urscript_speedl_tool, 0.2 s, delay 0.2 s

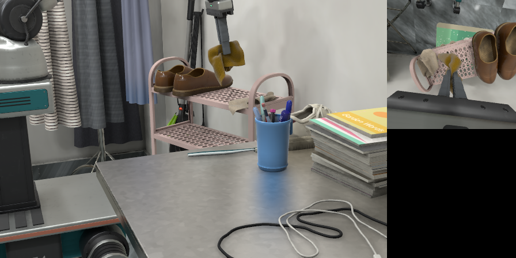R 97 280 1907, 14 99 4, -30 0 95, 8. Camera 1212, -1 28 96, 100 3 0

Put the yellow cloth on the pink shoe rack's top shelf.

speedl(in_tool([0.025, 0.026, 0.219, 0.00, 0.00, 0.00]), a=5)
rq_move(246)
